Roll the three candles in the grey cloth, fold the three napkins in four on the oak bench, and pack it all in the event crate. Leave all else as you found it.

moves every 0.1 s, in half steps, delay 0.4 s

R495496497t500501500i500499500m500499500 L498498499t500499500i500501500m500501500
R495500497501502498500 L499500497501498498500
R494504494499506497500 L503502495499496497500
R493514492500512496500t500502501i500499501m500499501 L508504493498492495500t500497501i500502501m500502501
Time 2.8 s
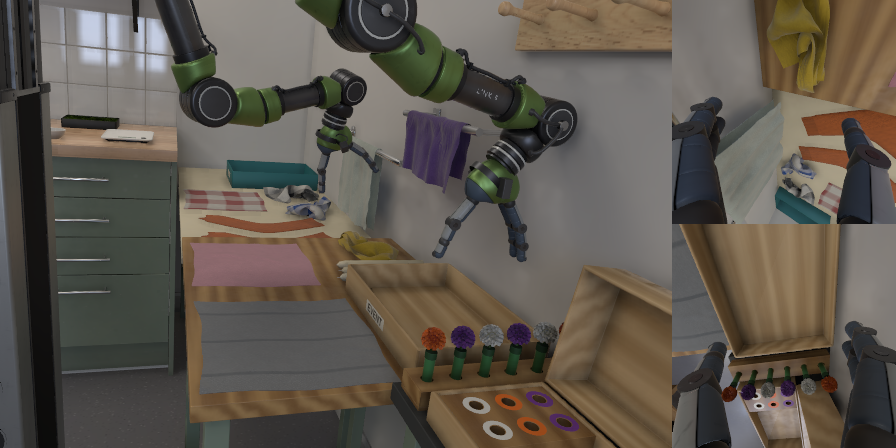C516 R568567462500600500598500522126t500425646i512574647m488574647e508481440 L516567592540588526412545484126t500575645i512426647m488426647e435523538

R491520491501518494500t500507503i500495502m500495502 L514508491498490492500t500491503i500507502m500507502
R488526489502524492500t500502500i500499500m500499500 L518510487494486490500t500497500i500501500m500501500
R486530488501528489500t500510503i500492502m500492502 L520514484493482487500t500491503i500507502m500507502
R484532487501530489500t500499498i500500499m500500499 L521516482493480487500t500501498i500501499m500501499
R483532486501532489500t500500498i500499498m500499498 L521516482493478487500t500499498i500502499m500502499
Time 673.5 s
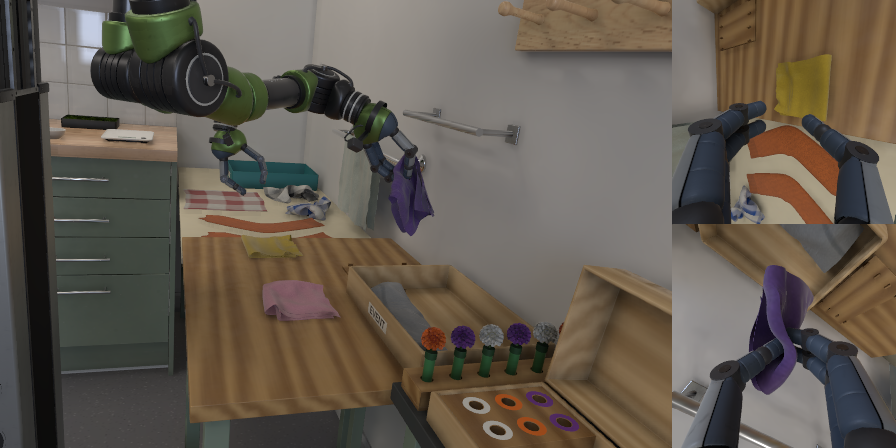C516 R539546506562578507433547557000t500493643i512508645m488509646e447508439 L456575579557580483418554481039t500529646i512472647m488473646e402512513

R518496492467474503500
R518496492467474503500
R518496492467474503500
R516496491467474503500
R515498490470476502500
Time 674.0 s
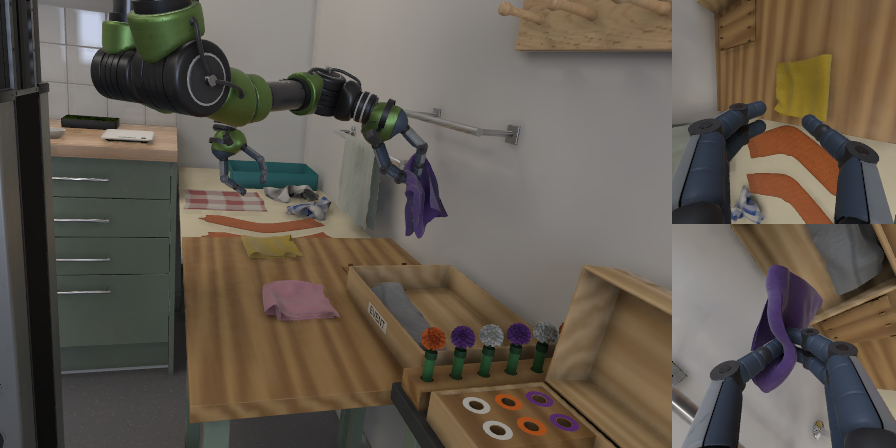C516 R544545505561579499424558530000t500493643i512508645m488509646e448508439 L456575579557580483418554481039t500529646i512472647m488473646e402512513

R514498491474478502500
R511498492478482502500
R507498495486486501500
R503498495491492500500
hold
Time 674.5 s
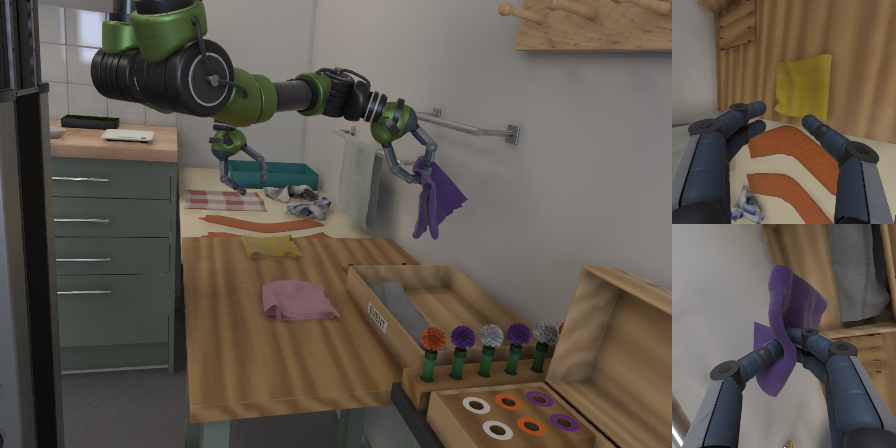C516 R548545503560580491420560499000t500493643i512508645m488509646e449507439 L456575579557580483418554481039t500529646i512472647m488473646e402512513

R499498497
hold
hold
hold
hold
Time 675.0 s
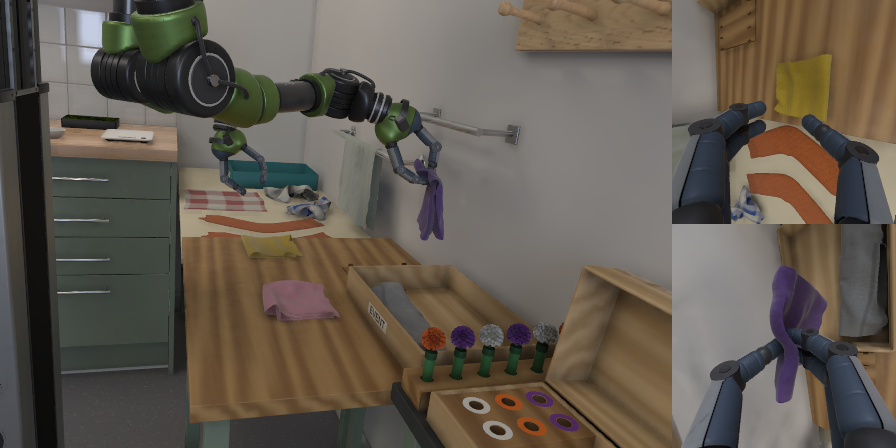C516 R549545502560579487420558485000t500493643i512508645m488509646e449508438 L456575579557580483418554481039t500529646i512472647m488473646e402512513

hold
hold
hold
hold
hold
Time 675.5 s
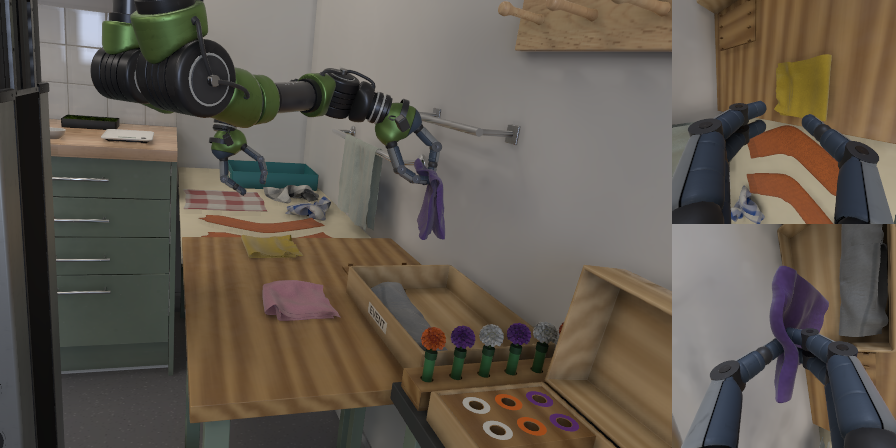C516 R550545502560579487420558485000t500493643i512508645m488509646e449508438 L456575579557580483418554481039t500529646i512472647m488473646e402512513

hold
hold
hold
R497504496 L497504496
R497516496e502518501 L497516496e500518500
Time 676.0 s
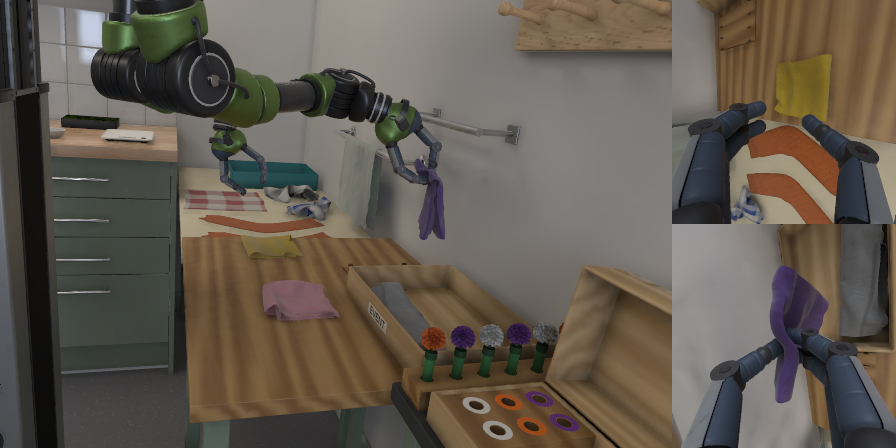C516 R550545502560579487420558485000t500493643i512508645m488509646e449508438 L456575579557580483418554481039t500529646i512472647m488473646e402512513

R497536496e502536501 L497534496e500536500
R498552499e501550503 L498552499e501550503
R498560499e503552504 L500560500e501552503
R498556499e501550503 L500556500e501552503
R499552497e502550501 L499552497e500550500
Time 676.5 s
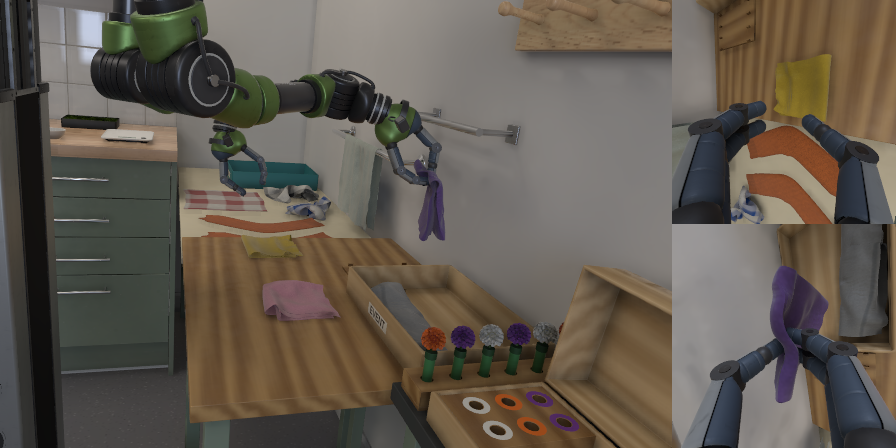C516 R549546502560579487420558485000t500493643i512508645m488509646e449508438 L456576579557580483418554481039t500529646i512472647m488473646e402513513

R499546497e502550501 L497546496e500550500
R499548497e502550501 L497548496e500550500
R499546497e502550501 L498546499e500550500
R499536497e502550501 L498536499e500550500
Re502534501 L498520499e500536500
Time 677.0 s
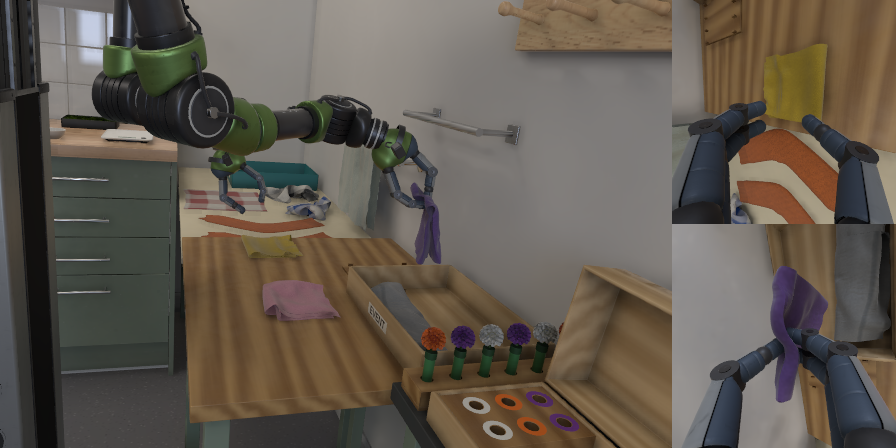C516 R549558502560579487420558485000t500493643i512508645m488509646e449519438 L456588579557580483418554481039t500529646i512472647m488473646e402524514

R496506498
R496500498 L499500497
hold
hold
hold
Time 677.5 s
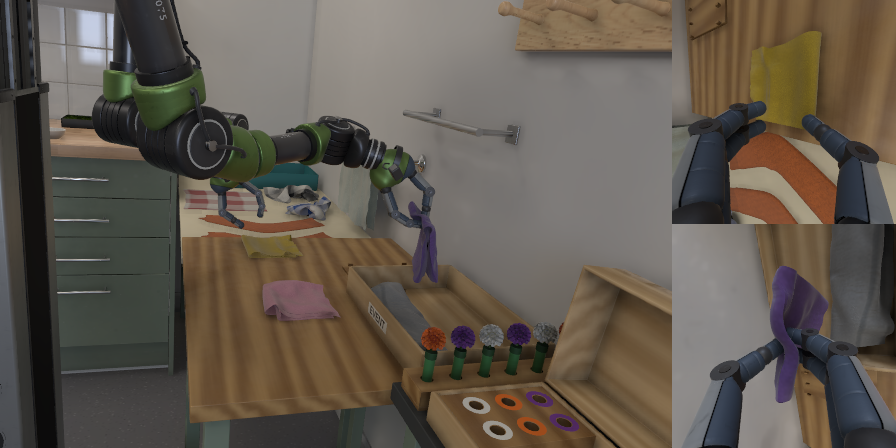C516 R550567502560579487420558485000t500493643i512508645m488509646e449530438 L456597579557580483418554481039t500529646i512472647m488473646e402535513

hold
hold
hold
R499498497
R505498498
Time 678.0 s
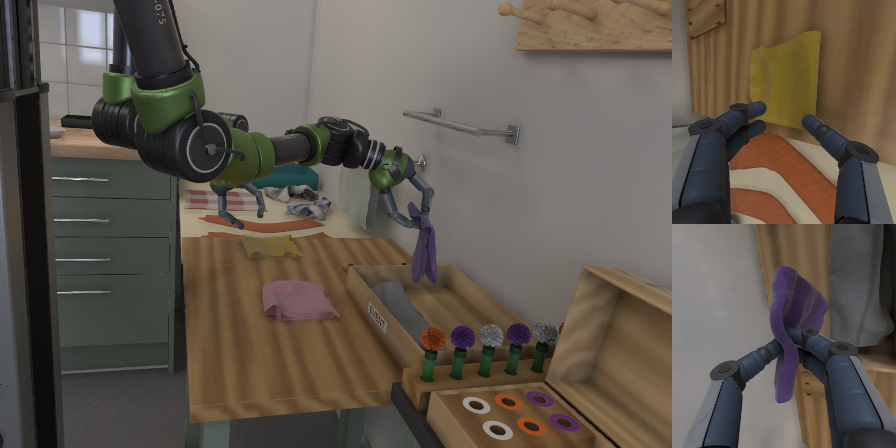C516 R549567502560579487420558485000t500493643i512508645m488509646e449530438 L456597579557580483418554481039t500529646i512472647m488473646e402535513

R514500499
R527500501499502502500
R536502501
R544504503
R546508504
